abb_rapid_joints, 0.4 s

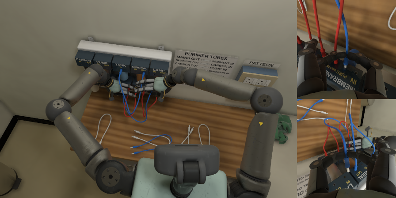R joints 130 7 -119 92 -23 30 105, 538 178 390, 8 58 -81, -8 82 57, 2, tips 0 -12 129, 23 78 145, 0 8 131, -23 78 145. L joints 107 57 -118 81 -56 29 35, 626 351 209, 19 -43 -88, -3 90 -44, 1, tips 0 11 129, 23 -79 145, 0 -8 132, -23 -79 145. Torso joints 774. Base. Camera -131 87 1329, 56 8 -83, 17 -99 2
T_ROB_R: MoveAbsJ [129.8,6.7,-119.0,92.0,-23.0,29.6,104.6], vmax, fine, tool0;
T_ROB_R: g_MoveTo 1.6;
T_ROB_R: Set_thumb [0.0,-11.7,128.6];
T_ROB_R: Set_index [23.0,78.3,144.9];
T_ROB_R: Set_middle [0.0,7.6,130.5];
T_ROB_R: Set_ring [-23.0,77.9,144.8];
T_ROB_L: MoveAbsJ [107.1,57.5,-117.6,80.8,-55.9,29.2,34.6], vmax, fine, tool0;
T_ROB_L: g_MoveTo 0.5;
T_ROB_L: Set_thumb [0.0,10.6,129.5];
T_ROB_L: Set_index [23.0,-78.6,145.1];
T_ROB_L: Set_middle [0.0,-7.7,131.8];
T_ROB_L: Set_ring [-23.0,-78.8,145.1];
Set_torso [773.9];
Set_base [0.0,0.0,0.0];

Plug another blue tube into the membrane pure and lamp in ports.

T_ROB_R: MoveAbsJ [129.7,6.7,-119.0,91.9,-23.0,29.7,104.5], vmax, fine, tool0;
T_ROB_R: g_MoveTo 0.0;
T_ROB_R: Set_thumb [0.0,-2.3,123.0];
T_ROB_R: Set_index [23.0,77.9,145.1];
T_ROB_R: Set_middle [0.0,-7.7,120.8];
T_ROB_R: Set_ring [-23.0,78.6,144.6];
T_ROB_L: MoveAbsJ [108.6,56.1,-118.6,78.2,-56.8,31.3,28.4], vmax, fine, tool0;
T_ROB_L: g_MoveTo 0.0;
T_ROB_L: Set_thumb [0.0,-1.4,121.4];
T_ROB_L: Set_index [23.0,-81.6,143.6];
T_ROB_L: Set_middle [0.0,11.9,117.8];
T_ROB_L: Set_ring [-23.0,-81.7,143.6];
Set_base [0.1,0.1,0.0];
